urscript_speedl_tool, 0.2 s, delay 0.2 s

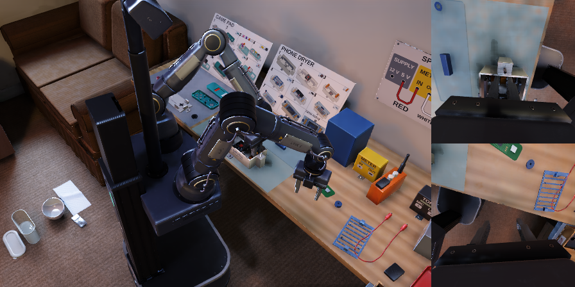R 312 1049 800, 0 100 0, 88 0 -47, 59. L 169 1173 1108, 0 100 0, -76 0 -65, 15. Base. Camera 2010, 0 71 70, 100 0 0

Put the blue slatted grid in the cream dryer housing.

speedl(in_tool([-0.010, 0.061, 0.023, 0.01, 0.00, 0.07]), a=5) # right
rq_move(186) # right
speedl(in_tool([-0.003, 0.000, -0.054, 0.00, 0.00, 0.00]), a=5) # left
rq_move(195) # left
set_base([0.000, 0.000, 0.00])
